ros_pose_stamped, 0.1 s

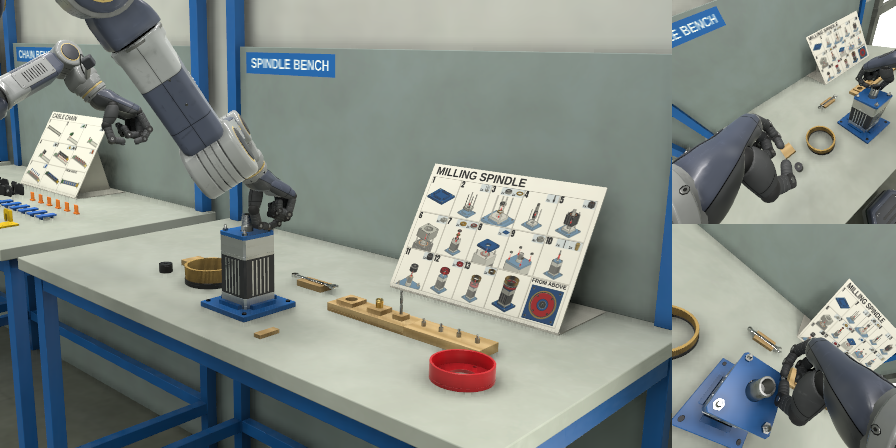R 542 -33 1010, -1 0 -100, 100 -1 -1, 0, tips 17 37 105, 21 56 108, 7 45 63, -10 42 57, -22 41 52. L 463 352 1152, -8 -33 -94, -97 25 -1, 8, tips 18 -30 106, 18 -64 108, 6 -43 74, -10 -40 66, -21 -39 59. Base. Camera -478 -1222 1382, 70 68 -22, 70 -71 1
right_pose: {position: {x: 0.5415, y: -0.0328, z: 1.0098}, orientation: {x: -0.709, y: -0.705, z: 0.003, w: 0.005}}
right_gripper: {position: 0.0000}
right_thumb: {thumb_x: 0.0170, thumb_y: 0.0368, thumb_z: 0.1053}
right_index: {index_x: 0.0211, index_y: 0.0559, index_z: 0.1083}
right_middle: {middle_x: 0.0065, middle_y: 0.0450, middle_z: 0.0630}
right_ring: {ring_x: -0.0102, ring_y: 0.0415, ring_z: 0.0567}
right_little: {little_x: -0.0216, little_y: 0.0412, little_z: 0.0517}
left_pose: {position: {x: 0.4626, y: 0.3524, z: 1.1521}, orientation: {x: 0.601, y: -0.780, z: 0.107, w: 0.134}}
left_gripper: {position: 0.0085}
left_thumb: {thumb_x: 0.0176, thumb_y: -0.0303, thumb_z: 0.1064}
left_index: {index_x: 0.0178, index_y: -0.0641, index_z: 0.1082}
left_middle: {middle_x: 0.0060, middle_y: -0.0435, middle_z: 0.0740}
left_ring: {ring_x: -0.0099, ring_y: -0.0399, ring_z: 0.0660}
left_little: {little_x: -0.0211, little_y: -0.0391, little_z: 0.0593}
base: {forward: 0.0000, left: 0.0000, turn_left: 0.000}

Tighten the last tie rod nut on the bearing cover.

right_pose: {position: {x: 0.5411, y: -0.0327, z: 1.0090}, orientation: {x: -0.723, y: -0.691, z: 0.003, w: 0.002}}
right_thumb: {thumb_x: 0.0170, thumb_y: 0.0348, thumb_z: 0.1053}
right_index: {index_x: 0.0211, index_y: 0.0580, index_z: 0.1082}
right_middle: {middle_x: 0.0066, middle_y: 0.0449, middle_z: 0.0641}
right_ring: {ring_x: -0.0092, ring_y: 0.0405, ring_z: 0.0567}
right_little: {little_x: -0.0216, little_y: 0.0402, little_z: 0.0527}
left_pose: {position: {x: 0.4627, y: 0.3525, z: 1.1520}, orientation: {x: 0.601, y: -0.780, z: 0.107, w: 0.134}}
left_gripper: {position: 0.0086}
left_thumb: {thumb_x: 0.0177, thumb_y: -0.0306, thumb_z: 0.1068}
left_index: {index_x: 0.0173, index_y: -0.0642, index_z: 0.1081}
left_middle: {middle_x: 0.0058, middle_y: -0.0439, middle_z: 0.0740}
left_ring: {ring_x: -0.0102, ring_y: -0.0403, ring_z: 0.0654}
left_little: {little_x: -0.0212, little_y: -0.0388, little_z: 0.0594}
